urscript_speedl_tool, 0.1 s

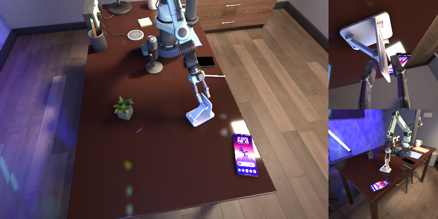R 144 565 427, 37 84 -40, 86 -14 49, 26. Camera 677, -2 84 54, 100 2 0

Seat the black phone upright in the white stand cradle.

speedl(in_tool([0.000, 0.004, -0.059, 0.00, 0.00, 0.00]), a=5)
rq_move(161)
